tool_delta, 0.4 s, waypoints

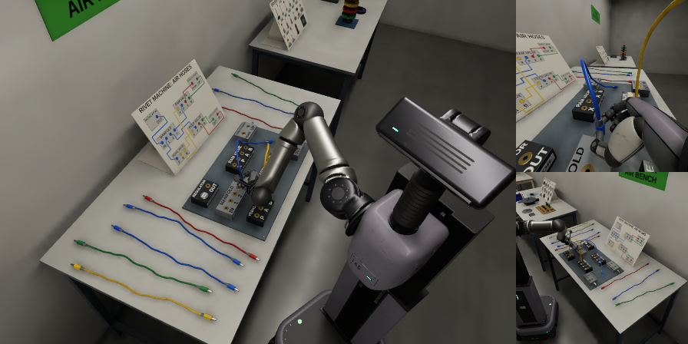R -25 1024 845, -65 65 39, 52 0 85, 1, tips 12 29 90, 16 48 92, 5 38 53, -9 36 47. Base. Camera 1118, 3 76 65, 100 -4 0

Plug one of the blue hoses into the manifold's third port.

R500500500500500500499t506524480i506475478m500500500r500500500 B500500500
